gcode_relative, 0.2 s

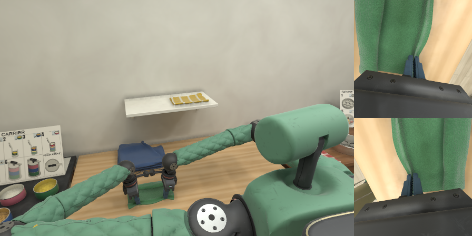R 554 323 17, -1 17 -98, 100 8 0, 4. L 542 467 17, 1 -17 -98, -100 -8 0, 4. Base. Camera -326 397 850, 90 -15 -41, -17 -98 -2

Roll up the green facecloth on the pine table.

T1 G91 G1 X0.3 Y0.4 Z5.5 A0.4 B-1.7 C0.0 S2.5
T2 G91 G1 X1.6 Y0.2 Z5.8 A0.0 B-1.9 C0.0 S0.0
